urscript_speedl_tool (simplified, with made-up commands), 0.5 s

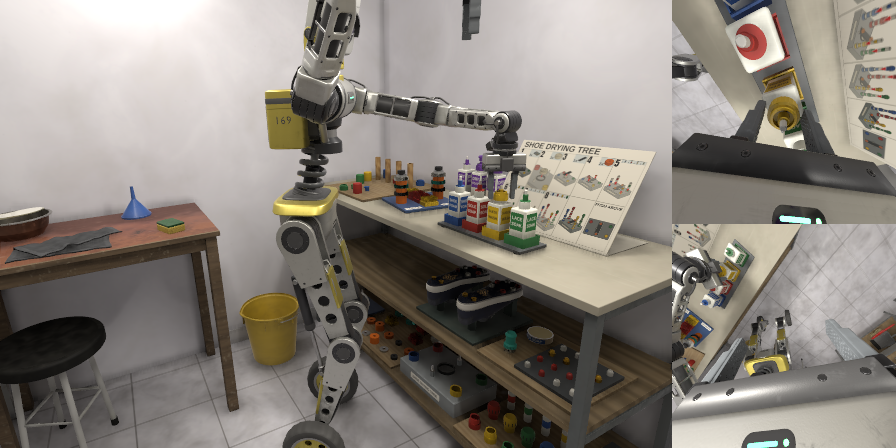R 297 -114 1009, 0 100 0, -17 0 -99, 110. L 474 309 1226, 0 100 0, 99 0 -12, 50. Base. Camera 1231, -1 30 96, 100 4 0

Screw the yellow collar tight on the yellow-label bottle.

right: speedl(in_tool([0.000, 0.000, 0.000, 0.00, 0.00, 0.00]), a=5)
right: rq_move(0)
left: speedl(in_tool([-0.001, 0.000, 0.000, 0.00, 0.01, 0.41]), a=5)
left: rq_move(176)
set_base([0.000, 0.000, 0.000])
